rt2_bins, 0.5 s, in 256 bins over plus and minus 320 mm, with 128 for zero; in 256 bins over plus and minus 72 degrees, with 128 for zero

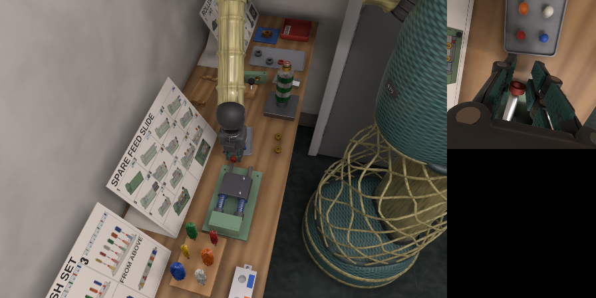R 631 -45 57, -4 -11 -99, -93 36 0, 25. Base. Camera 694 617 1021, -2 -58 -82, -99 11 -5

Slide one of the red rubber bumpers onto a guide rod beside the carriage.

0 129 130 127 128 128 128 200 128 128 128
